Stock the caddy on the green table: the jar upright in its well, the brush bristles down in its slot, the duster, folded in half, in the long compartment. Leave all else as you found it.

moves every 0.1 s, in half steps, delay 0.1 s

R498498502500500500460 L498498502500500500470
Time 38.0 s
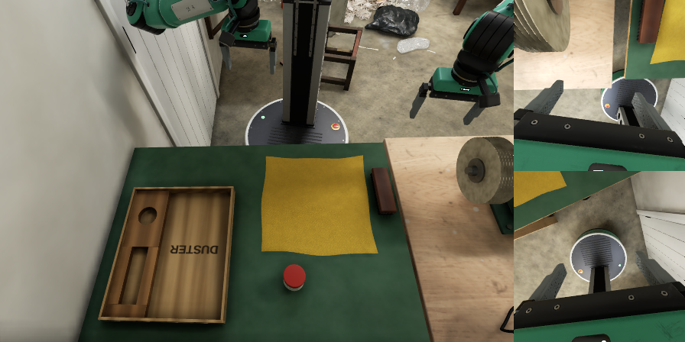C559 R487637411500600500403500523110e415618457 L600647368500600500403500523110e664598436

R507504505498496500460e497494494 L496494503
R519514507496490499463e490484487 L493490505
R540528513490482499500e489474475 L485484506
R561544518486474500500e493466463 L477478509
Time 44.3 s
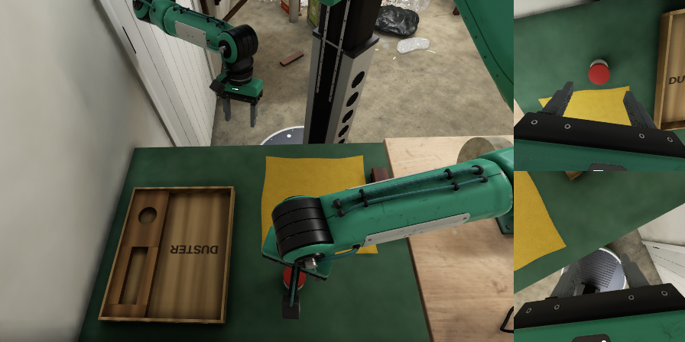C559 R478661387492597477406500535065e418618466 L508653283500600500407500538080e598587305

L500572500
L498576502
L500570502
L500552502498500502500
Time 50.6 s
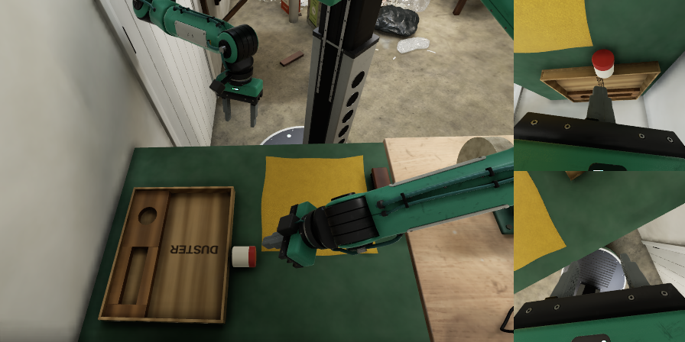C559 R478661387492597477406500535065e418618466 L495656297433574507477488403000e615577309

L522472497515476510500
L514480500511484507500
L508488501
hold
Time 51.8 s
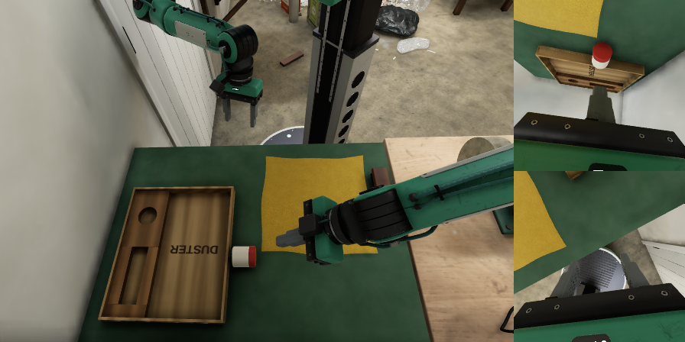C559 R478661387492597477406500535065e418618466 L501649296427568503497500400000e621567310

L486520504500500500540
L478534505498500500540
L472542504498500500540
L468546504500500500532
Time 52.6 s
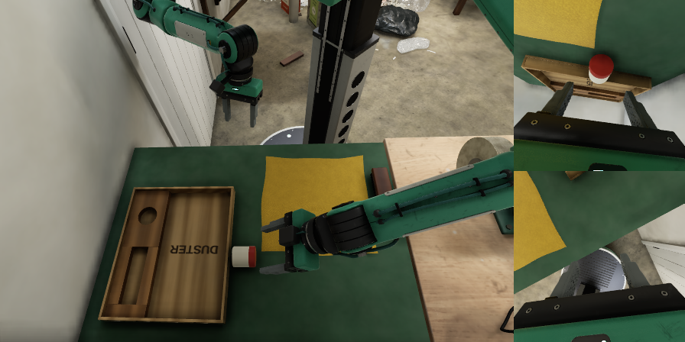C559 R478661387492597477406500535065e418618466 L491665296427568503496500400080e612585311

L472540504
L476536503498500500500
L478532505
L480528505
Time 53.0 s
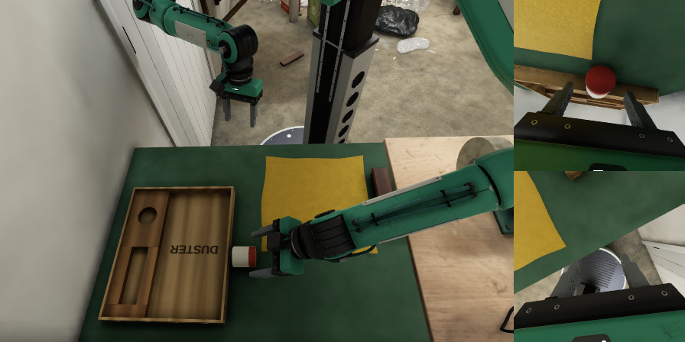C559 R478661387492597477406500535065e418618466 L485674296427568503496500400080e606595313

L482526502
L484522502
L488514504
L494506503
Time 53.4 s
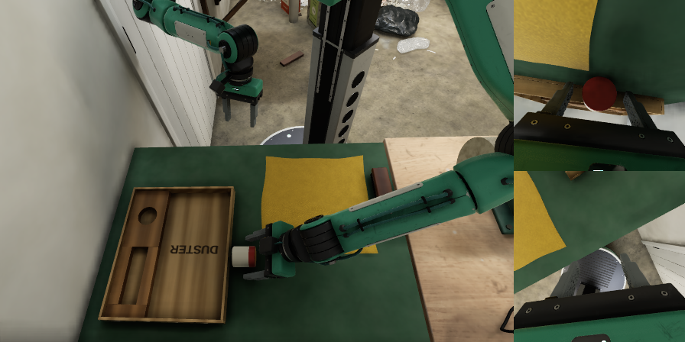C559 R478661387492597477406500535065e418618466 L481681296427568502496500400080e601600314

hold
hold
L501498504500500500460
L501498504500500500460
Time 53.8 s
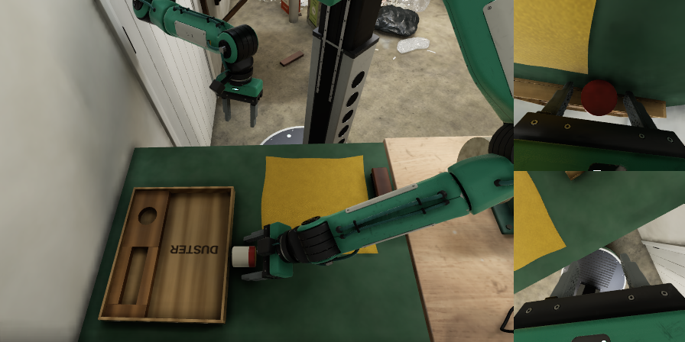C559 R478661387492597477406500535065e418618466 L480682296427568502496500400080e600601315

L501498504500500500460
L500496502500500500460
L500494502500500500490
L502486502500500500490
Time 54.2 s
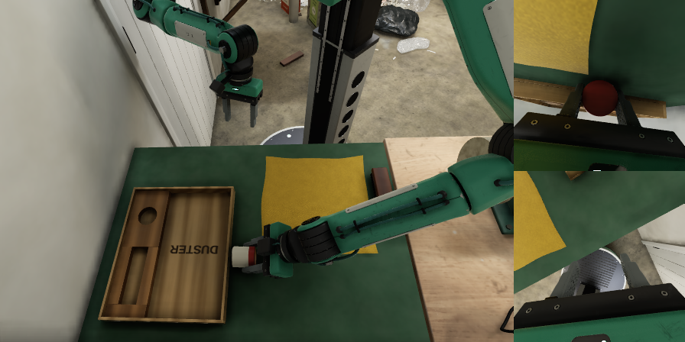C559 R478661387492597477406500535065e418618466 L480682296427568503496500400048e600601315

L503474504498500498490
L501458506496502499500e506474485
L493444507492508497500
L476446515483520490500
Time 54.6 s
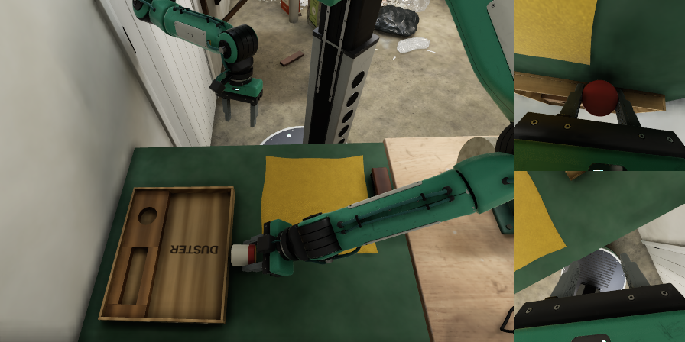C559 R478661387492597477406500535065e418618466 L480677297427569502496499400048e602598313

L459454522470530486500
L443464528459540481500
L434470531453548478500
L430474534450550476500
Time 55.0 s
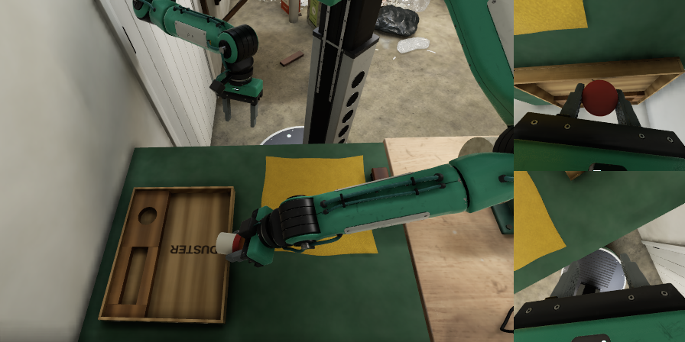C559 R478661387492597477406500535065e418618466 L472668300435576502474480406048e595597310

L430478534450550476500
L430480532450550476500
L430482532450550476500e393500488
L430486532450550476500
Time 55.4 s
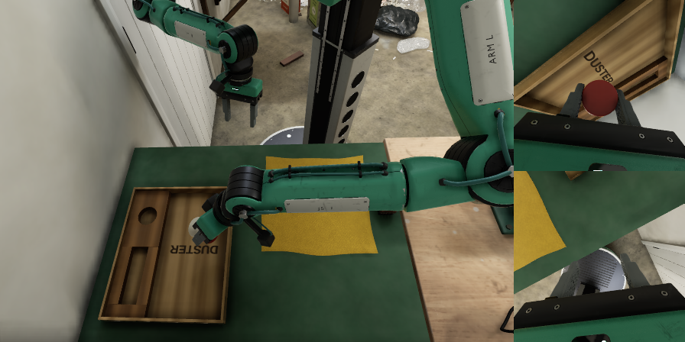C559 R478661387492597477406500535065e418618466 L457663307449586493437458435048e576600307

L430490532450550474500
L430494532450550474500
L430494532450550476500
L430498532451550478500e393486517
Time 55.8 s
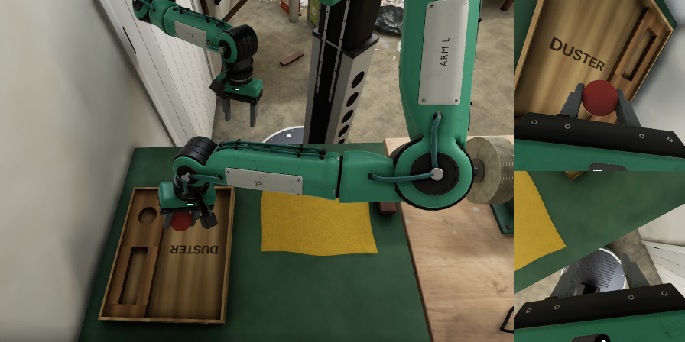C559 R478661387492597477406500535065e418618466 L441662313461589477412456481048e552599306

L430502532450550476500e394484522
L429504530450550476500e397484530
L430506532451548478500e402486536
L437510529457542480500e416488538
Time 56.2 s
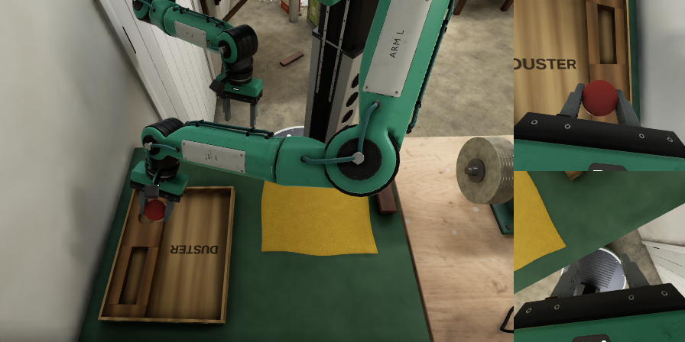C559 R478661387492597477406500535065e418618466 L425663319464584459408475530048e530596311

L449512525463536483500e432492535
L468510514476524489500
L485510508489512495500
L496504503496506499500
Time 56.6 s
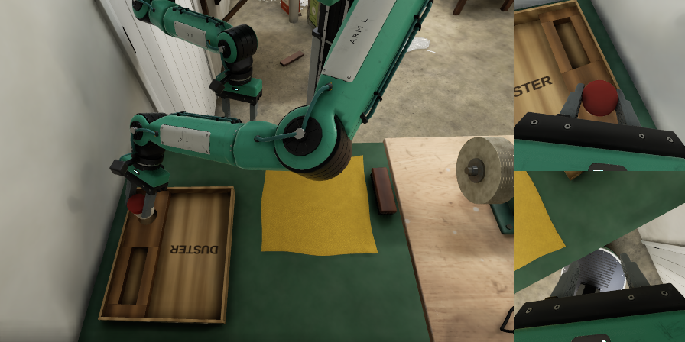C559 R478661387492597477406500535065e418618466 L414666323462576447418499557048e515594318

hold
hold
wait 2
L502498502
hold
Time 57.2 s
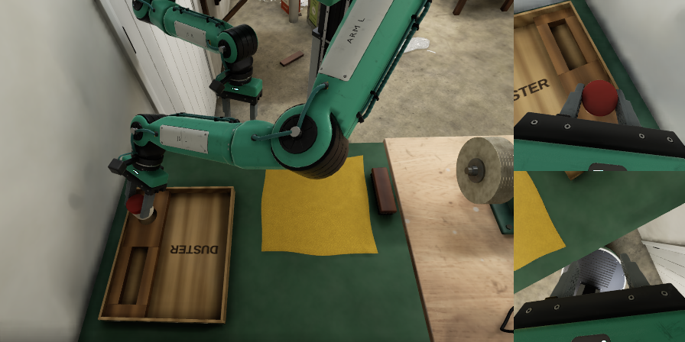C559 R478661387492597477406500535065e418618466 L413667324461575447420501559048e514594318

L504498499
hold
L502498502
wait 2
L500504502
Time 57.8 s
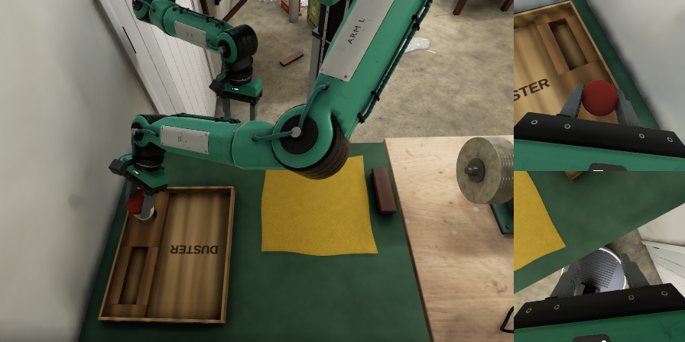C559 R478661387492597477406500535065e418618466 L413667323461575447419501559048e515595318

L498514500500500502500
L498522500
L500526502
L502528502
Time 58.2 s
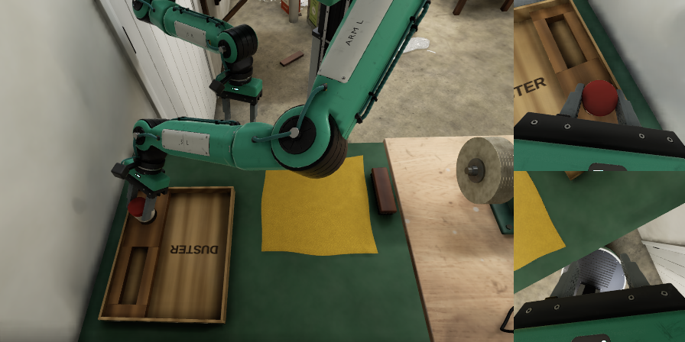C559 R478661387492597477406500535065e418618466 L412671323461575447419500559048e514596320

L502526500
L502518502
L502512502
hold
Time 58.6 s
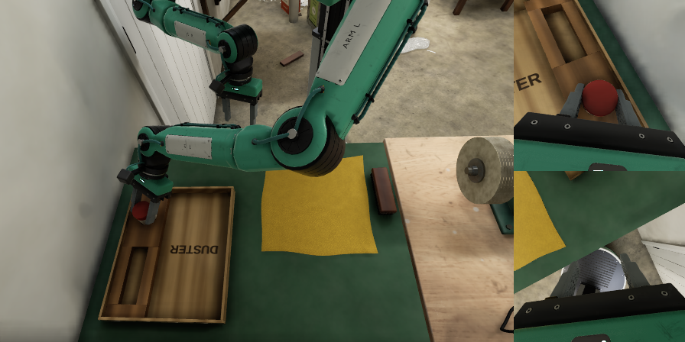C559 R478661387492597477406500535065e418618466 L413676323461575447419500559048e514599322

L500500502
hold
hold
L502500502502500500519
hold
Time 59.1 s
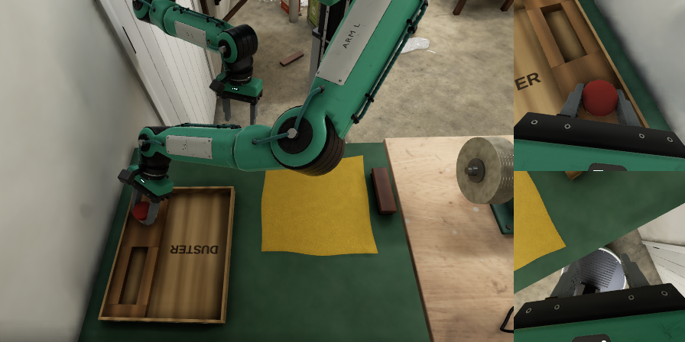C559 R478661387492597477406500535065e418618466 L412677323461575447419500559048e514600322

L502500502500500500500
hold
L500490502e494490499
L500476502
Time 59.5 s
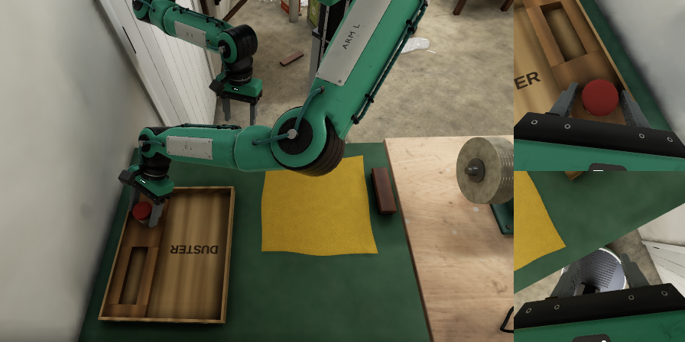C559 R478661387492597477406500535065e418618466 L413677323461575447419500559067e514600322

L506456501
L516438502
L538430499502496500500e525472462
L570442499504492499500e544476456
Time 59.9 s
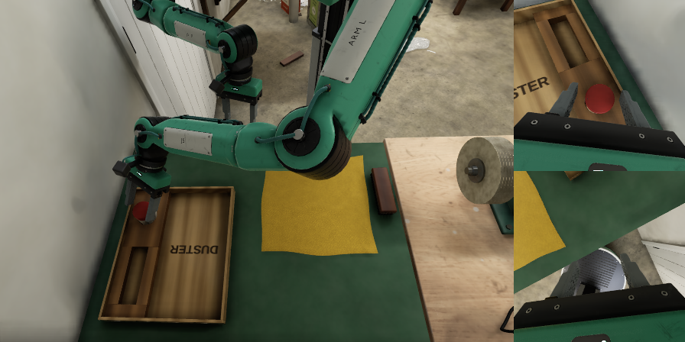C559 R478661387492597477406500535065e418618466 L415666324461575447419499559067e516596319

L601466498508484497500e565488455
L623486497511476494500e576500461
L635500498513470494500e583506469
L637506500515468494500e585508474
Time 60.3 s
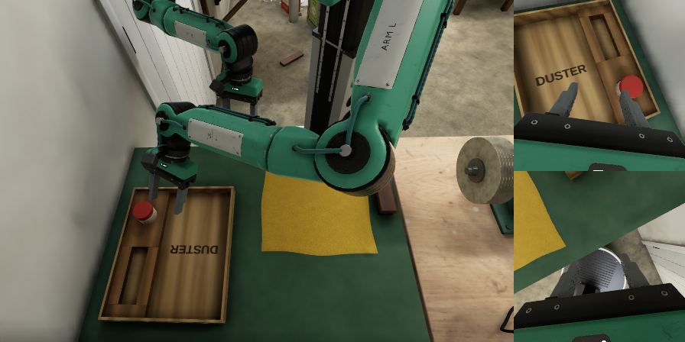C559 R478661387492597477406500535065e418618466 L437660323470580448412498547067e529593309

L639510499515468494500e590506476
L639510501515468494500e590504480
L637508502515466494500e593500483
L639508501515466492500e595496487
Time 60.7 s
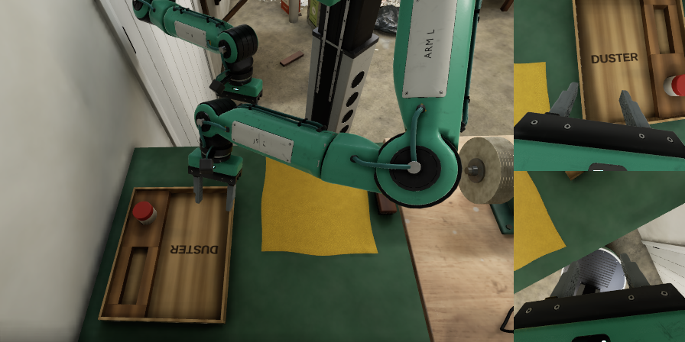C559 R478661387492597477406500535065e418618466 L467662323485586452403497525067e549594303

L638508505513472492500e598490491
L637508512511476494500e600484492
L634506520508484497500e598480497
L631504529504492497500e597476501
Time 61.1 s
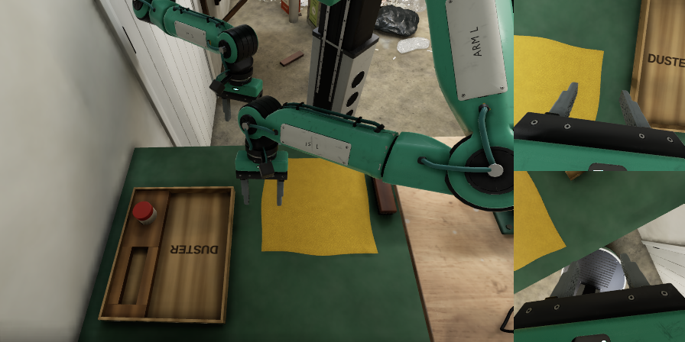C559 R478661387492597477406500535065e418618466 L496663325497591458400499506067e571591301

L628504535e594474507
L626504537e592470510
L626504537e590464512
L626502535e589460516
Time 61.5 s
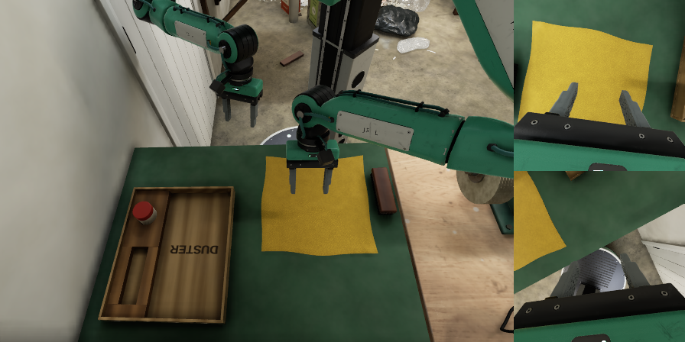C559 R478661387492597477406500535065e418618466 L524664332498591459400499504067e593585302

L626502535e586454521
L626502537e580448521
L624502536e572444523
L618504534e563444520
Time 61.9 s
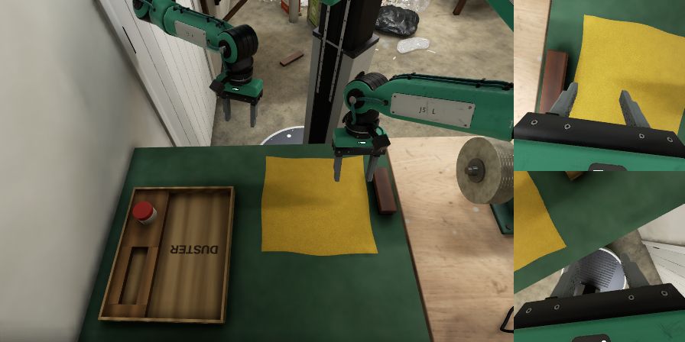C559 R478661387492597477406500535065e418618466 L551665340498591459400500504067e612575307

L599502531500498500500
L569500521
L540500513
L517500506
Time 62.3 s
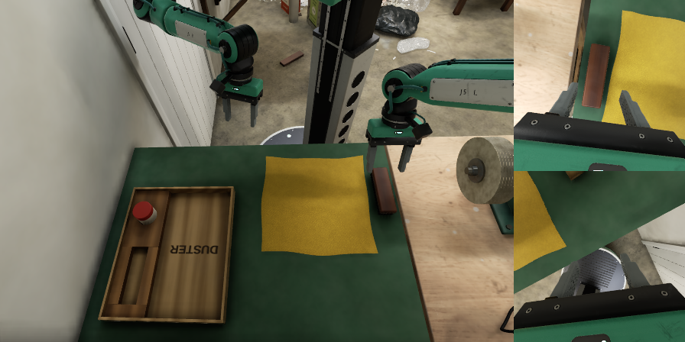C559 R478661387492597477406500535065e418618466 L570665345498591459400499503067e622565310

hold
hold
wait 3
L499498504
hold
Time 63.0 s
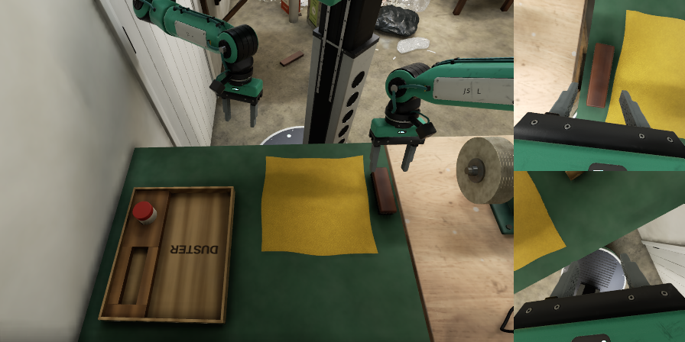C559 R478661387492597477406500535065e418618466 L571665345498591459400500503067e623564311

hold
hold
L499518496
L499538490
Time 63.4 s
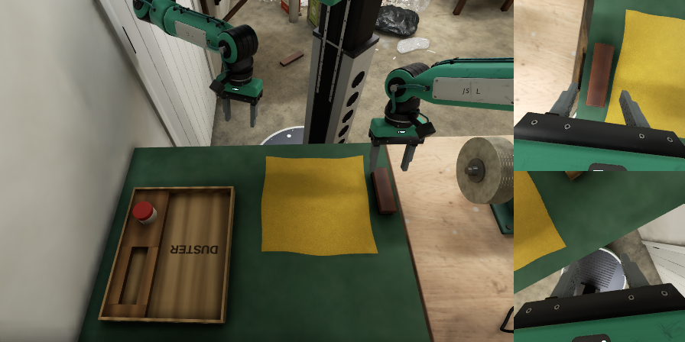C559 R478661387492597477406500535065e418618466 L571666345498591459400500503067e623564311

L498552486
L498554486
L499544492
L500528500
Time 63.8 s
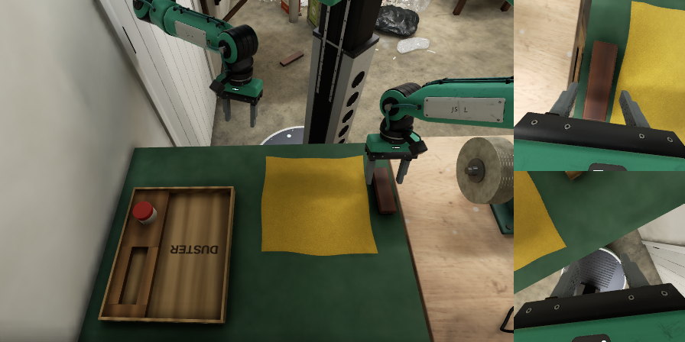C559 R478661387492597477406500535065e418618466 L570677342498591459400500503067e620570310

L501512504
hold
hold
L500498502500500500460
L500498502498500500460
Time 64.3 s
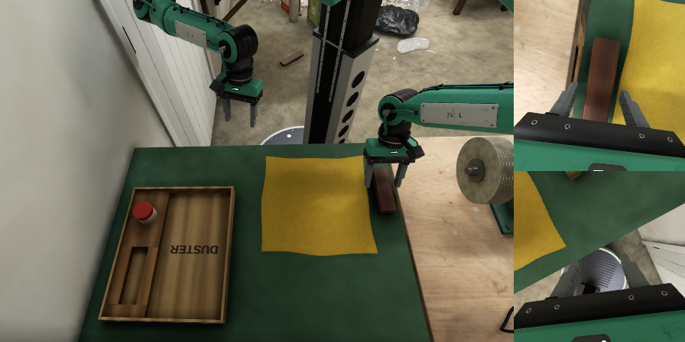C559 R478661387492597477406500535065e418618466 L570680342498591459400500503067e619572311

L500498502498500500460
L501498504500500498460
L500498502500500500490
L500498502500500500490
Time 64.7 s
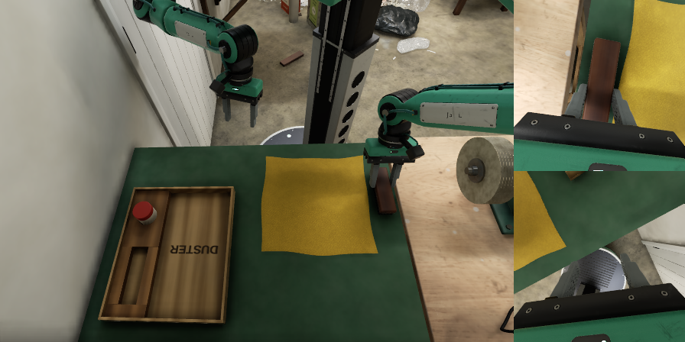C559 R478661387492597477406500535065e418618466 L570680342499591459400500503039e619573311

L500496502500502500490
L501486504
L498470502500500500500
L484452498
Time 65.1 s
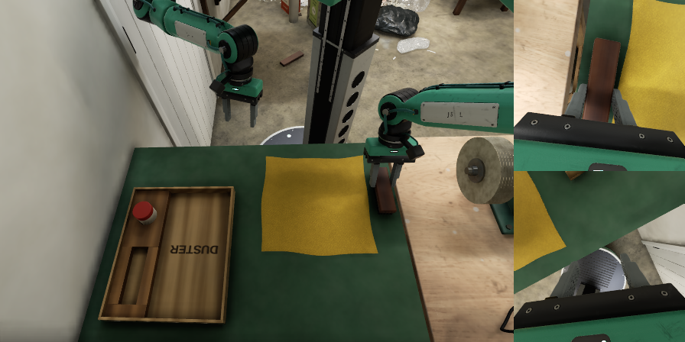C559 R478661387492597477406500535065e418618466 L570679342498591459400500504039e620572311

L463438493
L435444483
L408460474e463518483
L389478469e444540477
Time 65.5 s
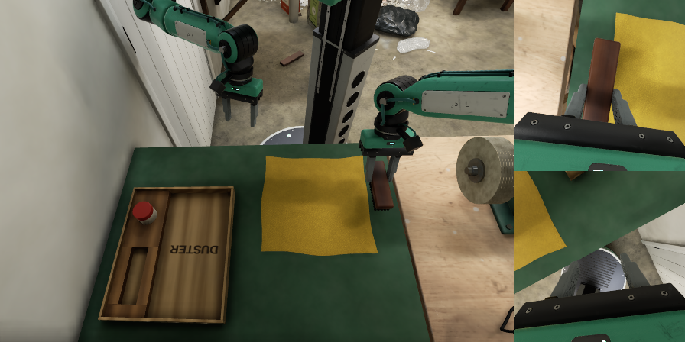C559 R478661387492597477406500535065e418618466 L562668339499591459400500504039e620567310

L380490466e430550475
L378496466e422552476
L381496468e420546479
L381496468e415544483
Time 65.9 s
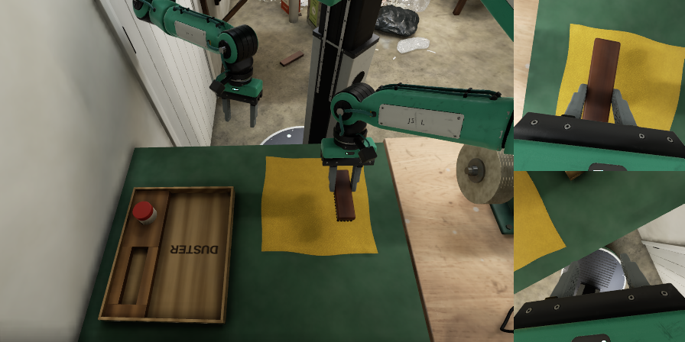C559 R478661387492597477406500535065e418618466 L537665331499591459400500504039e606577304

L380496466e411538486
L380496466e410532488
L381496468e408528492
L379494468e406526495
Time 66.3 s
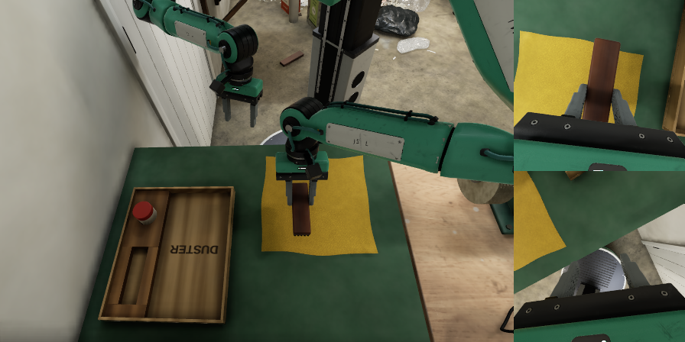C559 R478661387492597477406500535065e418618466 L511665323499591459400500503039e587586301

L381494468e407522499
L380496466e406518503
L380496466e402512507
L381496468e403510511
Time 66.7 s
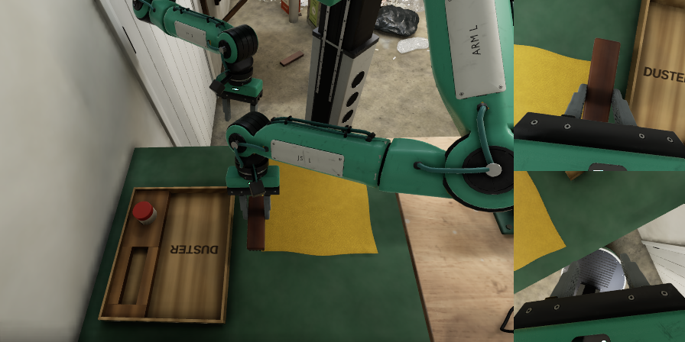C559 R478661387492597477406500535065e418618466 L485665315499591459400500503039e566591301

L381494468e401508515
L381494468e400506520
L381496468e399502526
L380496466e395500532
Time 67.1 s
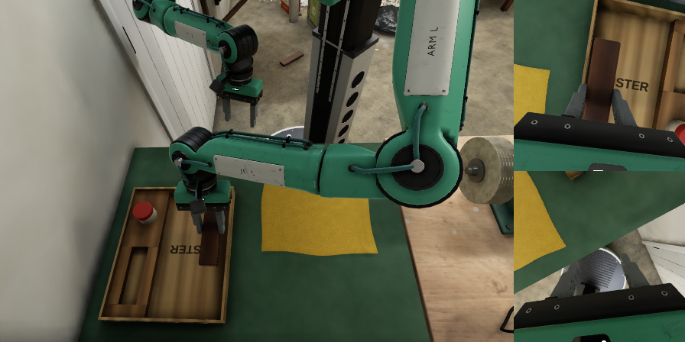C559 R478661387492597477406500535065e418618466 L459665307499591459400500503039e545592304

L378496466e393496541
L383498468e391494547
L389500469498502500500e392490555
L401506471
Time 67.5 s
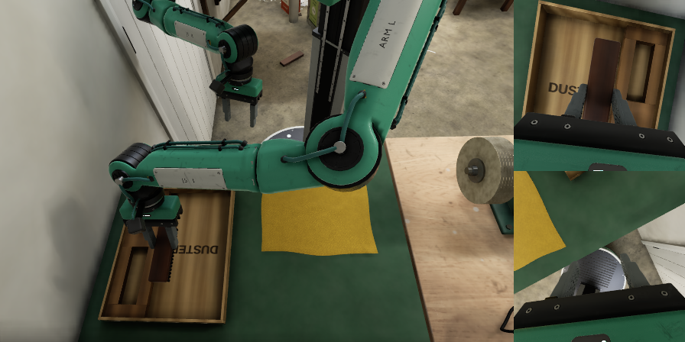C559 R478661387492597477406500535065e418618466 L432665299499591459400501503039e522591312

L418512477498502502500
L446514485
L471512492
L491506495
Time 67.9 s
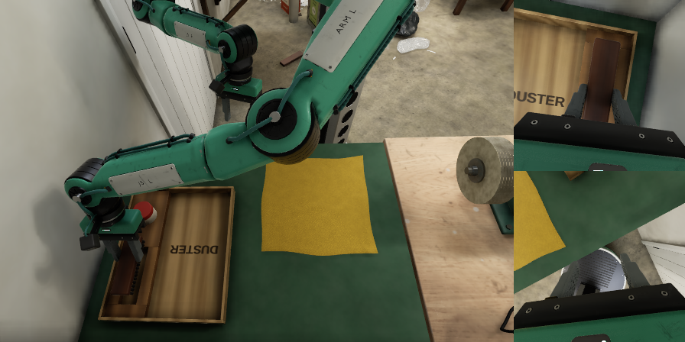C559 R478661387492597477406500535065e418618466 L414667294499591459400501504039e504590324

hold
hold
hold
L502498502
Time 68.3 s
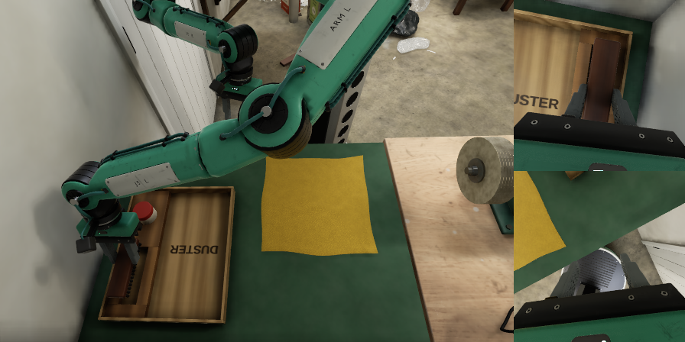C559 R478661387492597477406500535065e418618466 L412668293498591459400500504039e502590326

hold
hold
L504496501
hold
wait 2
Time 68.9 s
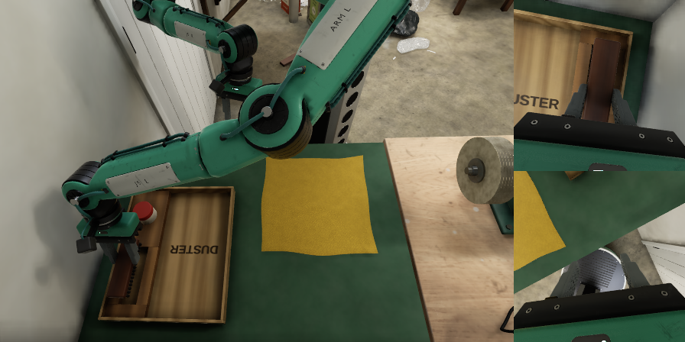C559 R478661387492597477406500535065e418618466 L413668293498591459400500504039e502590326

L504506499
L505514495502498500500
L505522495502498502500
L504526497
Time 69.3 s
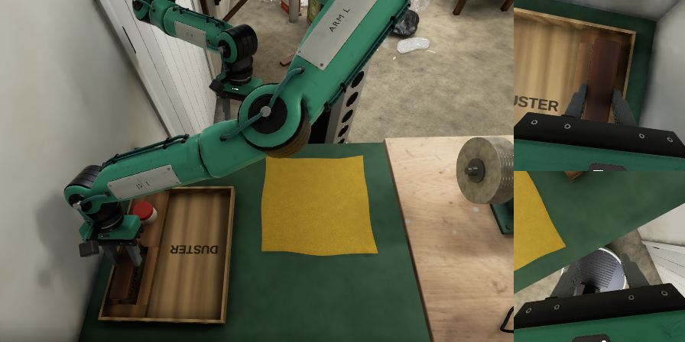C559 R478661387492597477406500535065e418618466 L413671292499591459400500503039e502591327

L504528499
L502526502
L502520502
L502514502
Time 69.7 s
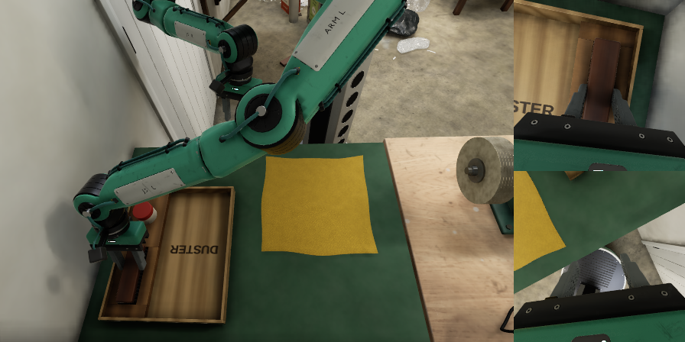C559 R478661387492597477406500535065e418618466 L413677291498592460400500503039e500593330

hold
hold
hold
L504500501500500500514
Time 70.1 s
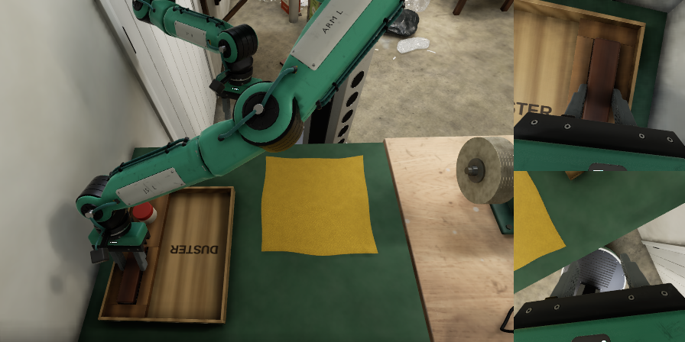C559 R478661387492597477406500535065e418618466 L413679291498591459400499504039e499594331

hold
hold
hold
L504498501
L504488501
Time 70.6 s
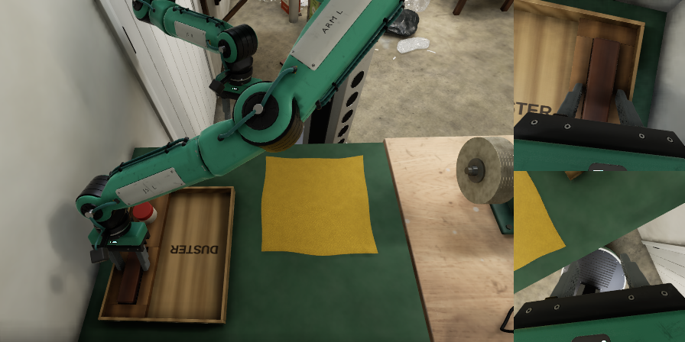C559 R478661387492597477406500535065e418618466 L413679292498591459400500504053e499594331

L506474501
L518454502e523482463
L535444503502500500512
L567448505504500499500
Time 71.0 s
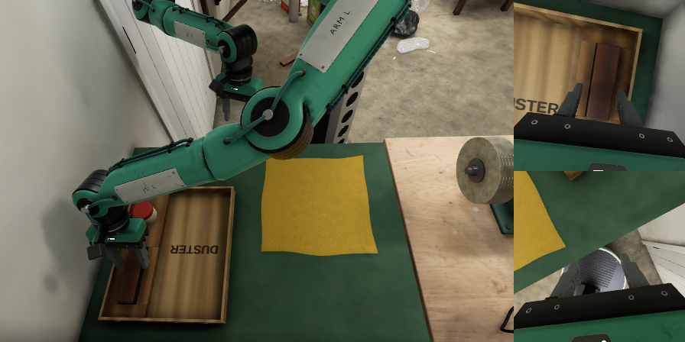C559 R478661387492597477406501535065e418618466 L415672292498591459400500504053e503592327

L596464507508500499500
R504498499 L616484508512500500500
R508498499 L623498512514500500500e615502442
R521502493500496500500 L627502513514500498500e614498450
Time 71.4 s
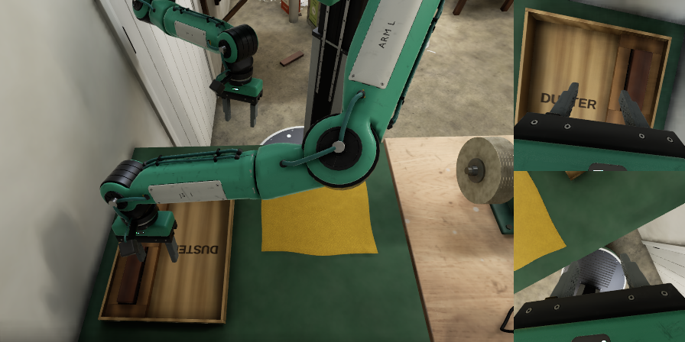C559 R478661387492597477406500535065e418618466 L436666294498594465400499504065e524592311

R535506487498494500500 L627504513516500498500e614496460
R550506481498492500500 L629506513516500498500e615494470
R562508478498490500500 L627506513516502498500e614488476
R565510475498488500500 L629506515516502498500
